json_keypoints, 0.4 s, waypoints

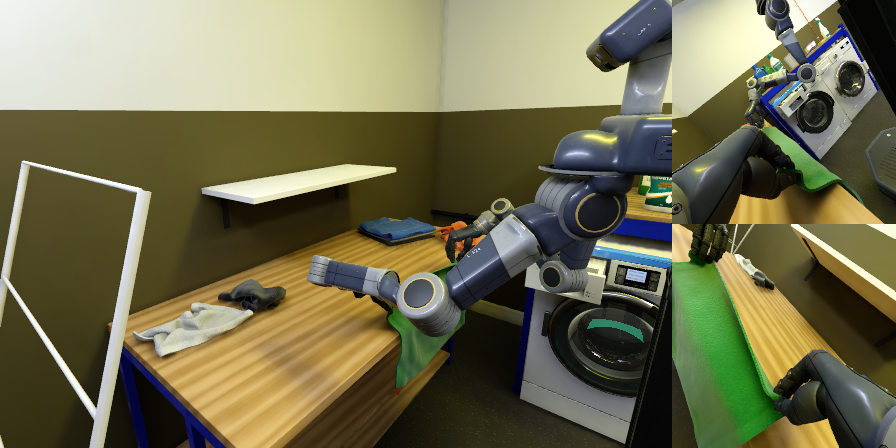R 480 -265 865, 17 12 -98, 83 52 21, 1, tips 12 36 125, 21 52 126, 4 52 128, -13 47 121, -28 49 109. L 481 163 869, -14 -41 -90, 31 85 -43, 0, tips 16 -37 125, 22 -53 126, 4 -52 126, -13 -51 123, -28 -49 110. Base. Camera 2 912 1354, 64 -72 -28, -75 -66 -3
{"right": {"points": [459.1, -279.6, 982.6, 471.3, -270.8, 863.1, 488.6, -259.9, 867.5], "thumb": [12.2, 36.1, 124.9], "index": [21.3, 52.1, 126.2], "middle": [4.0, 51.9, 127.8], "ring": [-12.7, 47.0, 121.4], "little": [-27.5, 48.9, 108.7]}, "left": {"points": [498.6, 211.9, 976.8, 484.3, 171.3, 864.3, 478.2, 154.4, 873.0], "thumb": [15.9, -37.2, 125.2], "index": [22.5, -52.6, 126.4], "middle": [3.5, -51.8, 126.4], "ring": [-13.0, -50.6, 123.4], "little": [-27.9, -48.7, 109.5]}, "base": [0.0, 0.0, 0.000]}

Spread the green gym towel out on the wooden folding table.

{"right": {"points": [460.3, -281.1, 983.7, 473.0, -273.3, 864.2, 489.6, -262.9, 868.4], "thumb": [18.5, 67.6, 110.9], "index": [19.1, 33.7, 118.2], "middle": [5.1, 39.1, 120.4], "ring": [-12.5, 47.1, 122.0]}, "left": {"points": [498.4, 213.7, 975.9, 484.6, 173.6, 863.2, 478.4, 156.6, 871.8], "thumb": [18.3, -69.8, 109.9], "index": [18.8, -31.9, 117.2], "middle": [4.5, -41.9, 120.9], "ring": [-11.4, -43.6, 120.3], "little": [-27.9, -48.5, 109.5]}, "base": [0.1, 0.2, 0.000]}
